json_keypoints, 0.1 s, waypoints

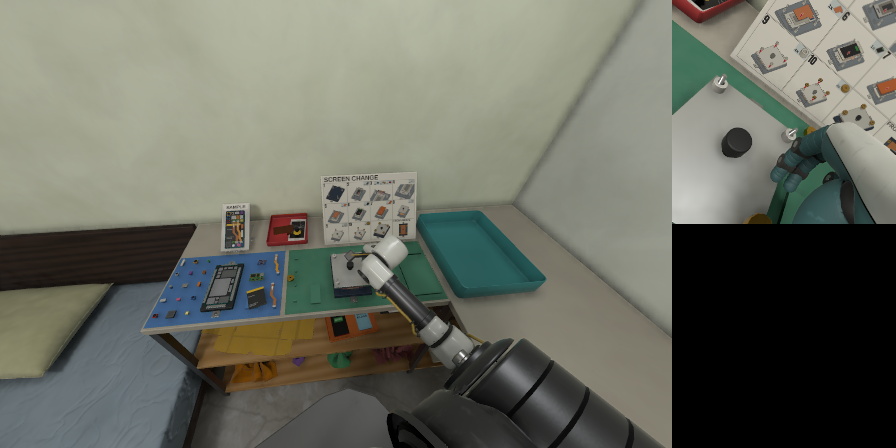R 425 -405 66, -1 1 -100, 90 -43 -1, 54, tips 19 0 124, 24 69 126, 6 68 126, -10 40 65, -21 39 59. Base. Head -32 40. Camera 65 -47 696, 64 -40 -65, -52 -85 1
{"arm": {"points": [426.7, -406.4, 186.4, 392.3, -389.3, 66.9, 458.6, -421.2, 65.9], "thumb": [19.3, 0.0, 124.5], "index": [23.9, 69.0, 125.8], "middle": [6.2, 68.1, 125.7], "ring": [-9.8, 40.5, 65.4], "little": [-21.1, 39.4, 59.1]}, "base": [0.0, 0.0, 0.000], "head": [-0.551, 0.698]}

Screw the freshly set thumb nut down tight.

{"arm": {"points": [411.8, -410.4, 186.4, 397.3, -401.5, 66.5, 426.1, -415.5, 66.3], "thumb": [23.3, 44.0, 119.5], "index": [24.0, 68.2, 125.9], "ring": [-9.9, 40.5, 65.1], "little": [-20.8, 39.4, 59.1]}, "base": [0.1, -0.3, -0.001], "head": [-0.548, 0.698]}
